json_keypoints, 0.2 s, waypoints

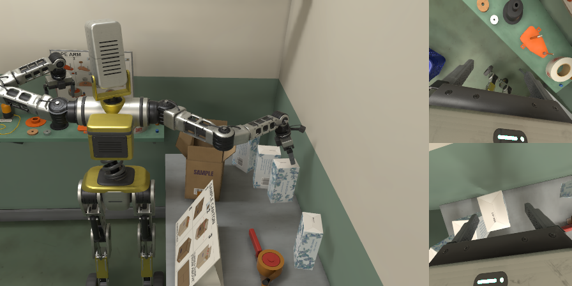R -3 -787 286, 1 -37 -93, -100 -3 0, 100. L 334 293 384, 17 10 -98, 50 -86 0, 110. Base. Camera -1533 -237 1400, 82 -11 -56, -8 -99 7
{"right": {"points": [-3.5, -742.8, 397.6, 57.4, -785.6, 285.9, -62.8, -788.8, 286.4]}, "left": {"points": [312.7, 280.1, 501.6, 366.3, 236.4, 384.0, 301.1, 348.8, 384.3]}, "base": [0.0, 0.0, 0.000]}

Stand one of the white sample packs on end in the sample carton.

{"right": {"points": [-6.7, -742.9, 396.9, 54.5, -785.7, 285.4, -65.6, -788.9, 285.5]}, "left": {"points": [310.8, 279.9, 502.3, 364.6, 236.3, 384.7, 299.3, 348.7, 385.0]}, "base": [11.2, 0.4, 0.034]}
